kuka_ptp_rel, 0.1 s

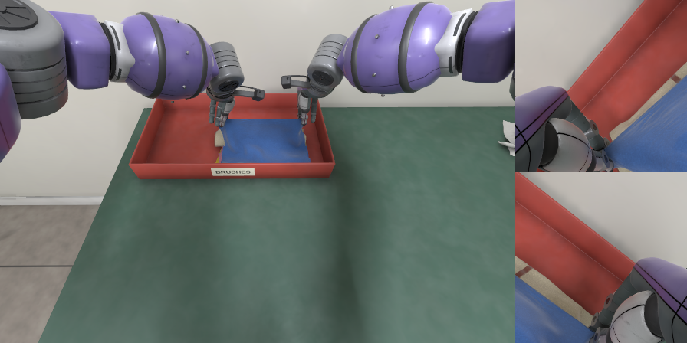R joints 117 24 -123 74 75 -46 61, 630 -128 122, -13 -4 -99, 99 1 -13, 0, tips 14 43 125, 22 48 125, 8 51 126, -13 47 122. L joints 114 15 -120 68 68 -59 62, 629 103 113, -13 26 -96, -99 -1 13, 0, tips 16 -47 124, 23 -54 127, 5 -42 123, -13 -47 122. Torso joints 470. Base. Head 0 54. Camera 140 0 549, 59 0 -81, 0 -100 0

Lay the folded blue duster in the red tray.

R: PTP_REL {A1 -0.30, A2 0.50, A3 -0.21, A4 1.14, A5 -1.85, A6 0.58, A7 2.14}
R: GRIP(0.1)
L: PTP_REL {A1 -0.30, A2 0.46, A3 -0.14, A4 1.13, A5 -1.27, A6 0.39, A7 1.85}
